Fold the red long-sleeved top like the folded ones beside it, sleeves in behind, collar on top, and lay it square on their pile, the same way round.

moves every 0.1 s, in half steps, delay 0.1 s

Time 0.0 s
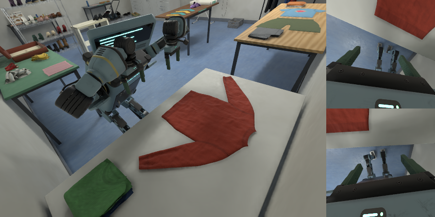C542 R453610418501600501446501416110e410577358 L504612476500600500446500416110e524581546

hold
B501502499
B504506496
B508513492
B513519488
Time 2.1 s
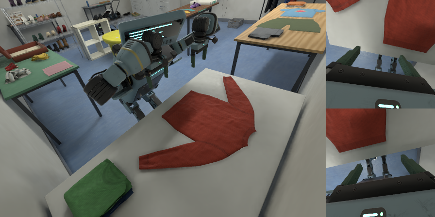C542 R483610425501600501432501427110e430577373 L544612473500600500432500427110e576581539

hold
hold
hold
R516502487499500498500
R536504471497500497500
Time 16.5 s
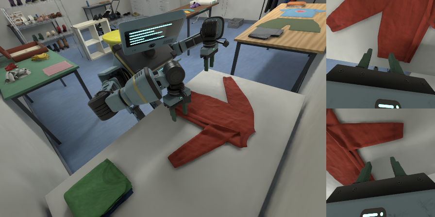C542 R505623370506600493420500440054e430593367 L556613455506600494432500427047e577586526

L502500499
hold
R499502496 L500502500
R492510480 L509504501
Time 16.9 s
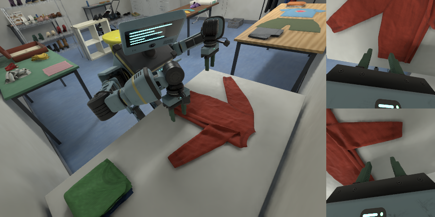C542 R504624370505600493420500440054e429593366 L557613455506600494432500427047e577585526

R486522458503502501495 L519504503499500498500
R478538440505506502500 L529506503
R474552429505506502497 L536508503497500499500
R473560427503506503500 L540508503497500497500
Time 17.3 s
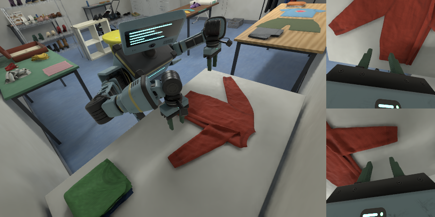C542 R501630360504600495418500442046e426596365 L561614456507600494432500427047e578587528

R476566434504506505496 L541508505
R478570444506506504500 L541508505499500498500
R481572452505506502500e487526494 L541510505499500498500
R484576461503504501500 L541510505497498497500
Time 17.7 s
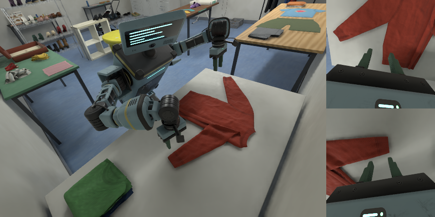C542 R495645346501600499416500446042e422604363 L570616457508599492432500427047e579589531

R489578468 L541508505
R491570478500502500500 L541508505499500496500
R495552487 L540508503
R498532494 L540508503497500499500
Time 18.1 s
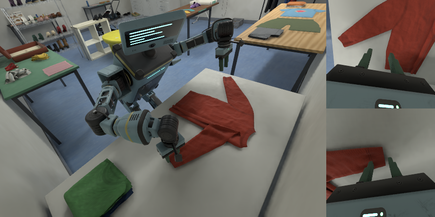C542 R493660340500600500415500447042e419610362 L579618458511599491432500427047e580592534

R501518497 L541508505497500497500
R500514500 L541508505
R500512500 L538508504499500498500
R500512500 L531506503499500498500
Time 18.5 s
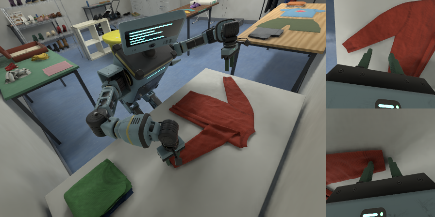C542 R493665339500600500415500447042e419613362 L589620459512599489432500427047e581594536

R501512502 L523504504
R500508500 L512504502
Le499494507
L500500500
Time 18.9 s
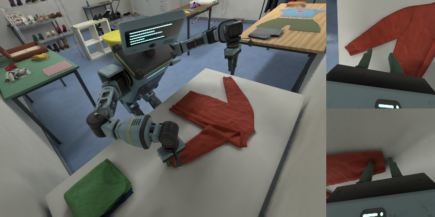C542 R493667339501600500415500447042e419613362 L592621459512599489432500427047e581595537

hold
R501502502501500502493
R503504501
R503504501500500500495
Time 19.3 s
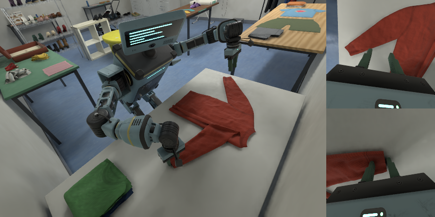C542 R493667340500600500415500447035e419613362 L592621460512599489432500427047e581594537

R503504503
R503504503500500500495
R506504504
R503504503500500500495
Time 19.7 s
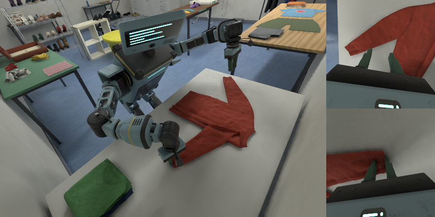C542 R494667340501600500415501447025e420613362 L592621460513599489432500427047e581594537

R503504503
R503504503501500502495
R505504502
R505504502500500500495
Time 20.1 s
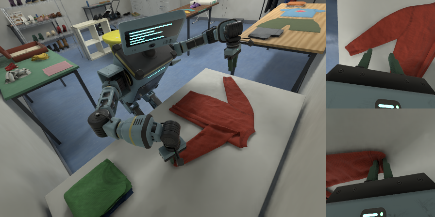C542 R495667341500600500415500447015e421613362 L592621460513599489432500427047e581594537

R503504503
R503504503500500500495
R503504503
R503504503
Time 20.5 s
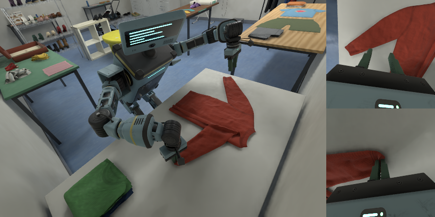C542 R496667341501600500415501447004e421613362 L592621460513599489432500427047e581594537

R503504503
hold
hold
hold
R501490504500496500500
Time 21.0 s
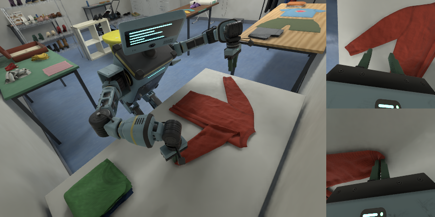C542 R496667341501600500415501447004e422613362 L592621460513599489432500427047e581594537

R504474509500494500500
R508452514500492500500
R509438518498492501500
R511436522498490501500e512464504
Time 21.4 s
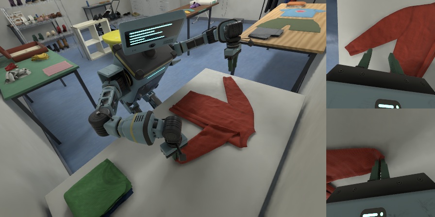C542 R497661343501600500417501444004e422611362 L592621459512599489432500427047e581594537

R510440524501488502500
R510444526503488501500
R514450529500488500500
R515450533500484500500
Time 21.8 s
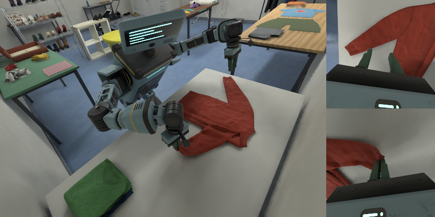C542 R499648348500600500422500438004e425605363 L592621460512599489432500427047e581594537

R516450535500482500500
R517448538500482500500
R519450542500482500500
R520450546500482500500e520458513
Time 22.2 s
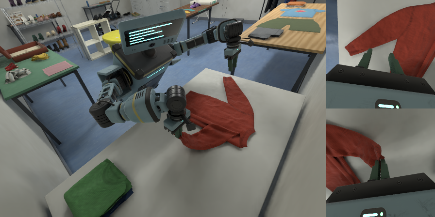C542 R503637356500600500430500428004e428600365 L592621459512599489432500427047e581594537

R522452549500482500500e519454516
R522450549500482500500e524462516
R523454551502480499500
R525458552502480499500
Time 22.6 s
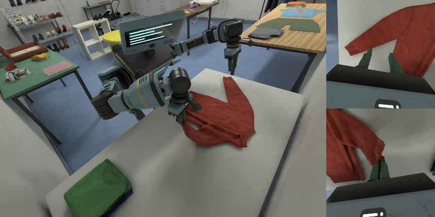C542 R507626366500600499441500420004e433591368 L592621460513599489432500427047e581594537

R526462554500482500500
R525464557500482500500
R522470556500482500500
R524476555500482500500
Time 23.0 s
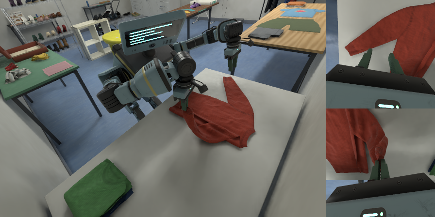C542 R513617379500600500453500412004e440587371 L592621459513599489432500427047e581594537

R525480557500482500500
R525486557500480500500
R523494558500480500500
R524498559503480501500e530488520
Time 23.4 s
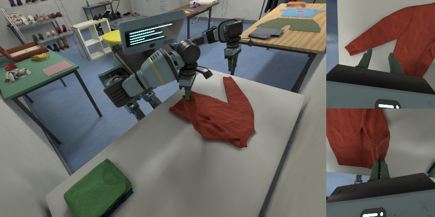C542 R519612393500600500468500405004e449584377 L592621460513599489432500427047e581594537

R526500561502480499500
R528500564500480500500
R527502569500480500500
R527500569500480500500
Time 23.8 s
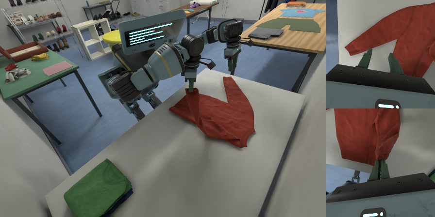C542 R523612405500600500480500402004e455582381 L592621459513599489432500427047e581594537

R527500567500478500500
R523500564500478500500
R520500561502480499500
R513500555502480499500
